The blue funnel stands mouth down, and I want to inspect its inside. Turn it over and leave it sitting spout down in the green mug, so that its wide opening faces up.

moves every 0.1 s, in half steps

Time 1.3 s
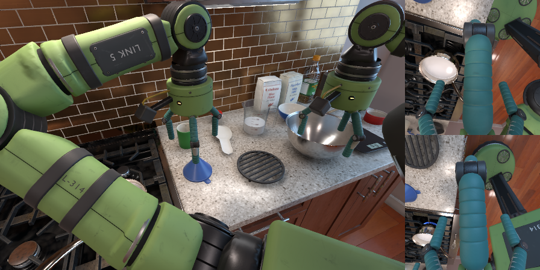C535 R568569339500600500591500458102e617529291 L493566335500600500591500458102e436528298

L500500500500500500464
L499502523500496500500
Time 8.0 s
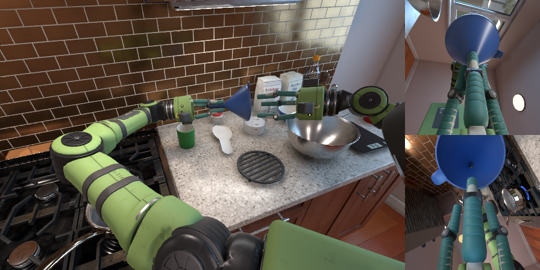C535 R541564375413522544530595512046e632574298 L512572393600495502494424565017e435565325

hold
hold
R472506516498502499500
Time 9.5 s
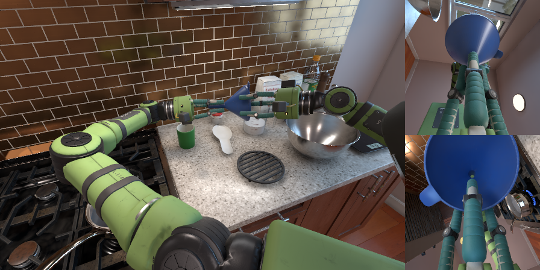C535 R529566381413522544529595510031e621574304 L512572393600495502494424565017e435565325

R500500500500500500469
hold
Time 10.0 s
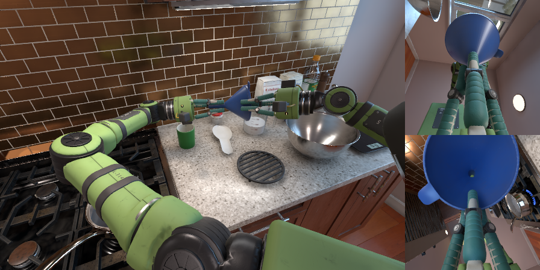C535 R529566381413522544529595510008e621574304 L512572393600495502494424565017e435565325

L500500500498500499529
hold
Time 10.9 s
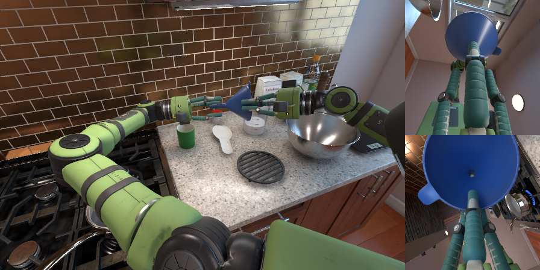C535 R530567381413523545530595510008e622573304 L508572392600495503494424565046e434565324

R516506495510494476500 L428490490500500515500
R515510492513492464500 L435486486500498521500
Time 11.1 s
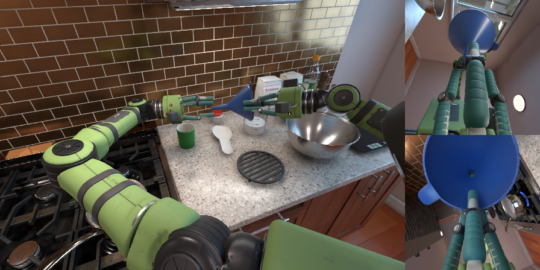C535 R531567381414527544536592513008e623572303 L502571392600499503497424565046e432567322

R515512492515490459500 L448484486500498525500
R518514491516490455500 L457482482500498527500
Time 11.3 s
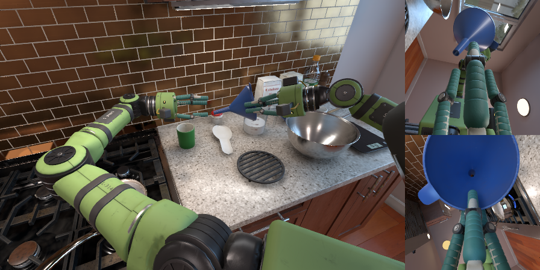C535 R532568380416533543544588517008e622569303 L498570390600504503501424565046e431569320

R518514491516490455500 L467478483499498529500
R516514488516490455500 L477476480499498529500
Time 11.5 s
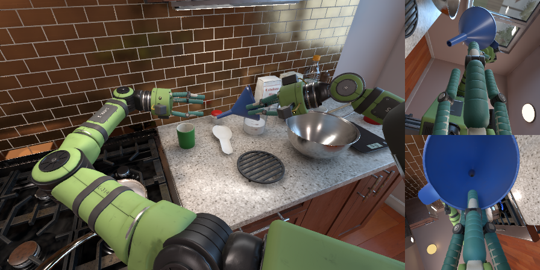C535 R534569379420542543554581523008e622566303 L495569389599512504507425565046e430570318

R516514488518490455500 L488474479499498529500
R517514486516490455500 L496476478499498529500
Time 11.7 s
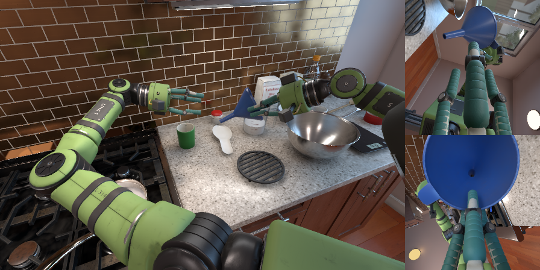C535 R535570379424549543563572528008e622562303 L494566387598520504512426566046e429571317

R517514485519490454500 L505476478497498529500
R517514485517490453500 L515478478500498527500
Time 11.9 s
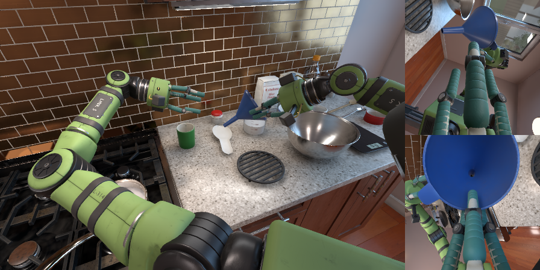C535 R537571377430557543571562533008e621559303 L494565386596528505518427566046e429570317

R517514485516490455500 L524478478500498527500
R518512483516490455500 L533482477500498527500
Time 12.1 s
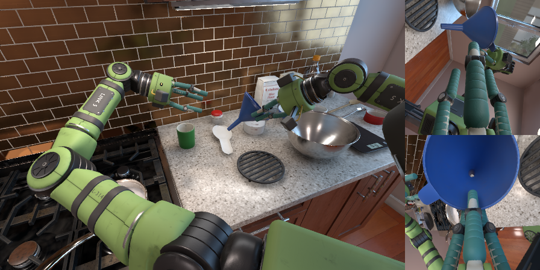C535 R538573376438565545579548539008e621555302 L496562383593537506524429566046e429569317

R519512481516488455500 L539482477500498527500
R521512481516488455500 L545486477497498529500
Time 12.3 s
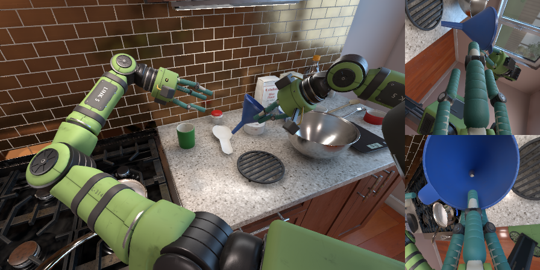C535 R540574374445570546582535544008e620552301 L499561382589544506530432567046e430567318

R519512481516488455500 L551490478500498527500
R519510481516490455500 L555494480499498529500
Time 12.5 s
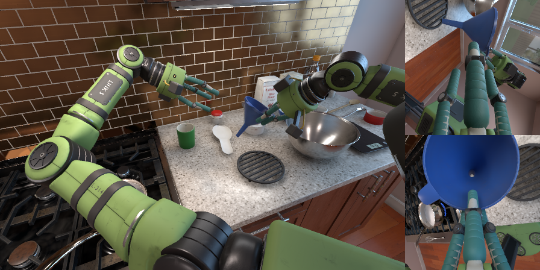C535 R541575373453574548585523548008e620549301 L504560380585551506535434567046e431563319

R519510479518490455500 L558498483500498527500
R519508479518490455500 L560502483498498527500
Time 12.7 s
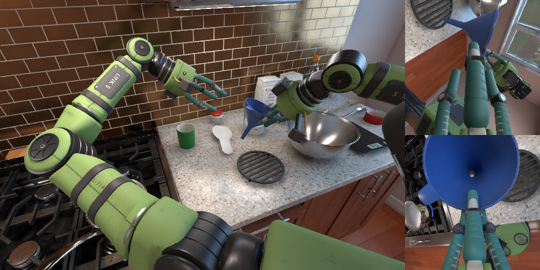C535 R543575372459577550585512551008e619545300 L507560379582557507538437567046e432559319

R518508476516490455500 L562506484498498527500
R518508476516490455500 L561510486497498529500
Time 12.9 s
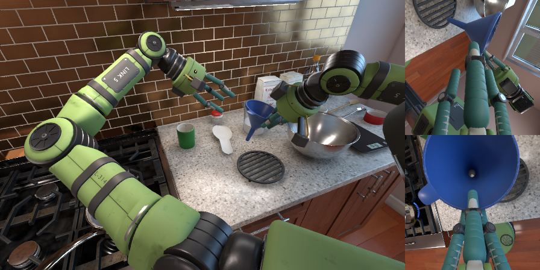C535 R544576370467579553584499554008e618542298 L512560377578563507542440568046e434555321

R519508474516490455500 L558514489499498529500
R519508474516490455500e483454480 L553516492500498527500
